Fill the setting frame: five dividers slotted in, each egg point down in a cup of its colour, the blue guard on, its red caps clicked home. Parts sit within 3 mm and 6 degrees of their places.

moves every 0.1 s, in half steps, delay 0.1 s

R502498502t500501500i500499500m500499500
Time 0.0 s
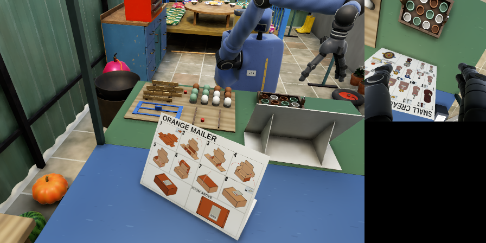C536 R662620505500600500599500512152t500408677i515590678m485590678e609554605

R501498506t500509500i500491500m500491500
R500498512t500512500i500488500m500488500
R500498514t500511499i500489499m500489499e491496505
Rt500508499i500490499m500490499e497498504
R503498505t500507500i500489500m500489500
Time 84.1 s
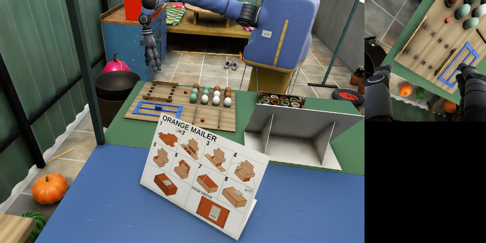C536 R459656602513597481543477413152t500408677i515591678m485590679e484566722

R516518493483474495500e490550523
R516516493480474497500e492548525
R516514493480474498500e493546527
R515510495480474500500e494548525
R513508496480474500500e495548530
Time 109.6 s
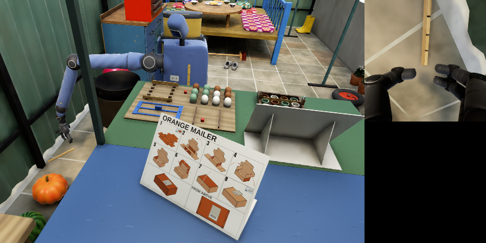C536 R254878676501600500426501567038t500469659i515529660m485529660e307692685

R500566500
R500562500
R502548500
R502532498
R500512500
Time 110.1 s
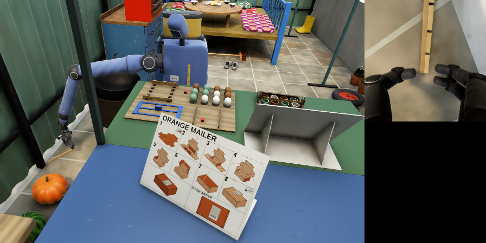C536 R254892676500600500426501567038t500469659i515529660m485529660e308705679

R500502500
hold
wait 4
R500506498500498500500
R500518498
R502532498
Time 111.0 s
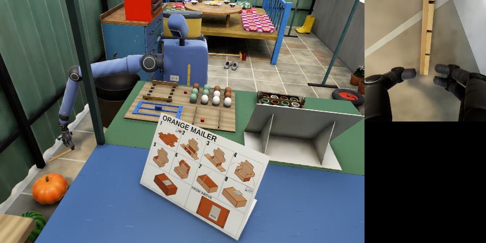C536 R254894676500600500426500567038t500469659i515529660m485529660e308708678

R500534500
R502530500
R500518500
R502508498
hold
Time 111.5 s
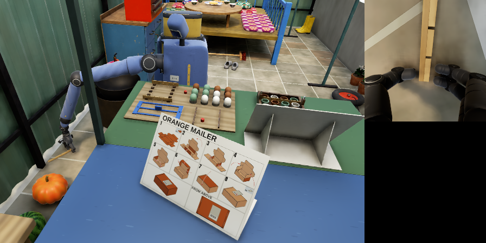C536 R254903675500600500425500567038t500469659i515529660m485529660e310718676

hold
R500500500
R500502500
R500504500
hold
Ri500501501m500501501
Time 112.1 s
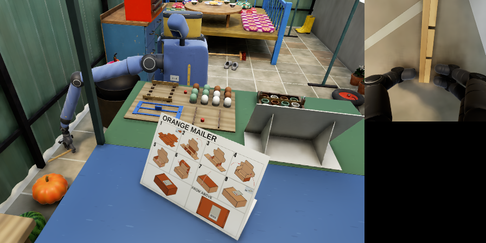C536 R254903675500600500425500567038t500468658i515529659m485529659e311718676

R502504498
Rm500502501
Rt500501501
Rt500505500i500497501m500497501
R502502500i500496501m500496501
hold
R502500498t500503500i500495500m500495500
Rt500503500i500495500m500495500
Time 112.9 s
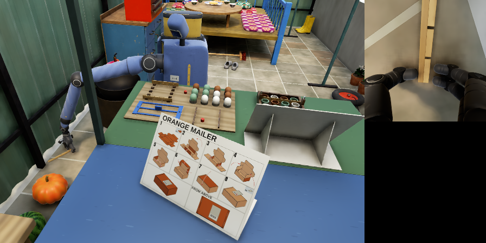C536 R254903676500600500425500567031t500473658i515527660m485526660e311718676

R505500497500502500500i500495500
Rt500503500i500495500m500496500
R502500498500500500500i500495500m500496500
Rt500503501m500496501
R500500500t500503501i500496501m500496501
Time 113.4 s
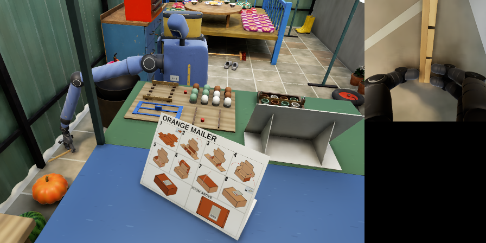C536 R254903675500600500426500567021t500476658i515520660m485520659e311718676

Rt500504500i500496500m500496500
R500498500t500504500i500495500m500495500
R502496500t500499500i500500499m500495500
R502492500t500501499i500499499m500499499
R500488500t500503498i500498499m500499499
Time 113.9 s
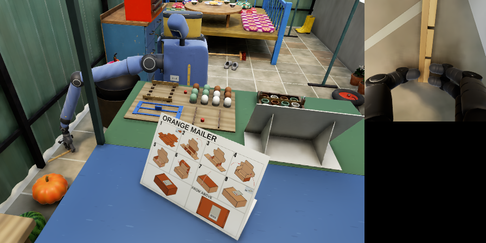C536 R254903675500600500426500567017t500477659i515517660m485517661e310718676

R498482500t500505497i500497499m500499498
R500478500t500506498i500496499m500497499
R502478498i500495498m500496498
R500480498t500506498
R500486500
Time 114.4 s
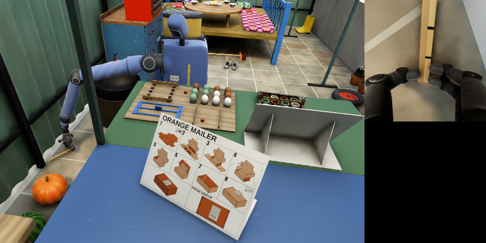C536 R254899675500600500426500567017t500478659i515517660m485517660e309713677

hold
hold
hold
hold
R514488500
R528480501
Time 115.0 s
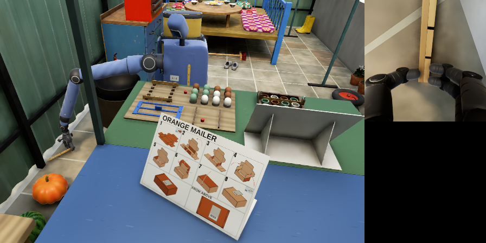C536 R254898675500600500426500567017t500478659i515517660m485517660e309712677

R540472501
R547472500
R542476501
R530482501
R516490501
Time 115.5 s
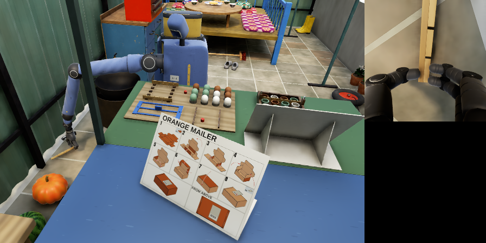C536 R264892676499600500426499567017t500478659i515517660m485517660e307701681

hold
hold
hold
hold
R500492500
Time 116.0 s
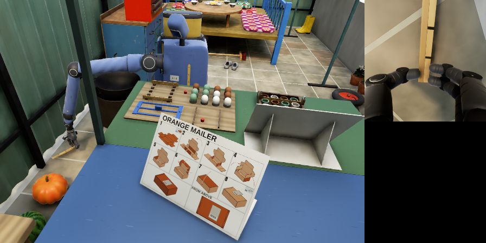C536 R266892676500600500426500567017t500478659i515517660m485517660e307701681

R500486500e501504492
R500480500e502496490
R500472498e501490492
R500468498e501486494
R498460500e503476494
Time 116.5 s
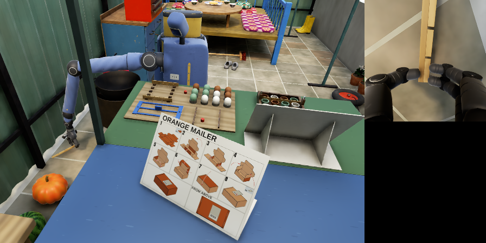C536 R266887676500600500426500567017t500478659i515517660m485517660e307696681

R500456500e503472492
R502448502e501466494
R500444498e500460498
R500446500e500462500
R500456500e501472496
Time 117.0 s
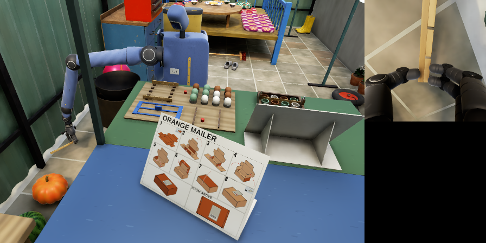C536 R265875676500600500426500567017t500478659i515517660m485517660e307686681

R502462500e501480494
R502464498e501482492
R502460502e501478492
R502456500e501472494
R500460500e503476496
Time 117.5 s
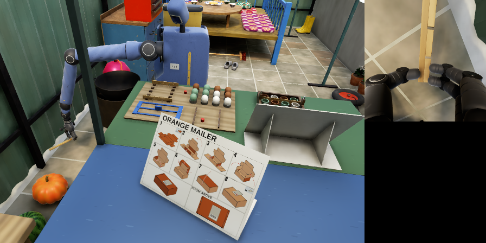C536 R265865676500600500426500567017t500478659i515517660m485517660e307673681

R500458500e501474494
R502460502e501478492
R501460496e501476492
R502462502e501480494
R500464500e503480496
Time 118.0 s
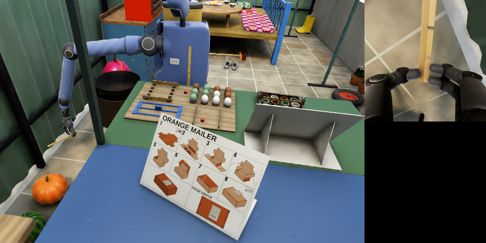C536 R265856676500600500426500567017t500478659i515517660m485517660e307666681

R502460502e501478494
R500458502e501474492
R501460496t500506497i500494497m500497499e501478492
R500462498e501480492
R502460502e503476496
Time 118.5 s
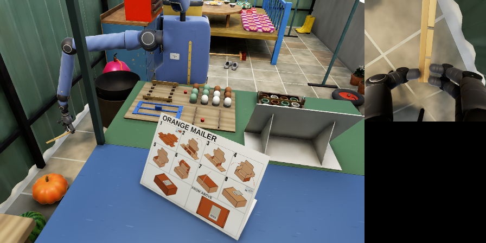C536 R265847676500600500426500567017t500478659i515517660m485517660e307656681

R502456500e501474494
R501456504e501474492
R501456496e501474492
R500456500e501474494
R500458500e501476494
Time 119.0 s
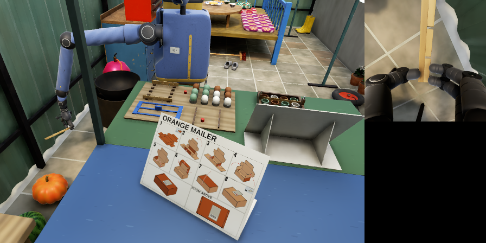C536 R265835676500600500426500567016t500478659i515517660m485517660e307644681

R502460500e501476494
R502464500e501482494
R500466500e503482494
R500460502e501478494
R502462502e501480492
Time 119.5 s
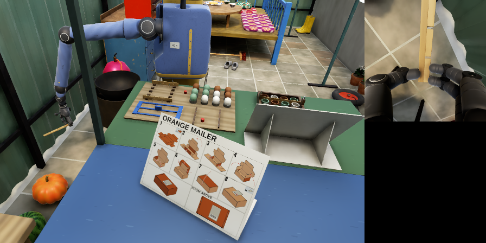C536 R265826676500600500426500567016t500478659i515517660m485517660e307635681

R502462498e501480492
R502462500e501480492
R500458500e501476494
R500462500e501482492
R500460500e501480492
